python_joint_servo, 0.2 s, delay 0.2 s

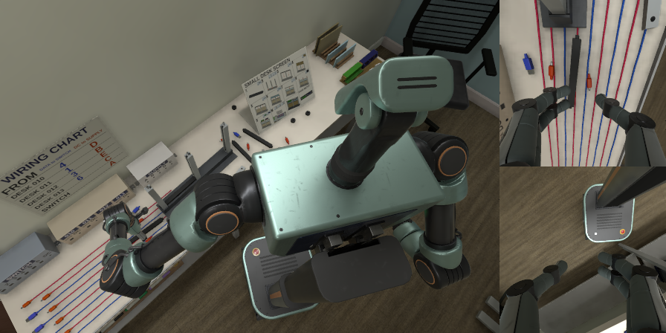R joints -49 9 120 9 -74 -85, 130 -255 134, -5 4 -100, 2 100 4, 45, tips 0 -31 145, 12 30 146, -12 30 146. L joints -26 53 73 59 -54 15, 247 601 113, 1 4 -100, -86 -51 -3, 36, tips 0 27 145, 12 -26 146, -12 -26 147. Torso joints 928. Base. Camera -119 221 1271, 43 -10 -90, -23 -97 0
right.servo_j([-0.849, 0.154, 2.103, 0.154, -1.297, -1.485])
right.gripper.move(0.045)
right.move_thumb(0.000, -0.031, 0.145)
right.move_index(0.012, 0.030, 0.146)
right.move_middle(-0.012, 0.030, 0.146)
left.servo_j([-0.456, 0.929, 1.276, 1.036, -0.935, 0.269])
left.gripper.move(0.036)
left.move_thumb(0.000, 0.027, 0.145)
left.move_index(0.012, -0.026, 0.146)
left.move_middle(-0.012, -0.026, 0.147)
torso.move(0.928)
base.move(0.000, 0.000, 0.000)

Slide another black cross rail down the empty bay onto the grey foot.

right.servo_j([-0.849, 0.152, 2.103, 0.153, -1.297, -1.486])
right.move_thumb(0.000, -0.032, 0.145)
right.move_index(0.012, 0.031, 0.146)
right.move_middle(-0.012, 0.031, 0.146)
left.servo_j([-0.440, 0.926, 1.251, 1.038, -0.935, 0.249])
left.gripper.move(0.037)
left.move_middle(-0.012, -0.026, 0.146)
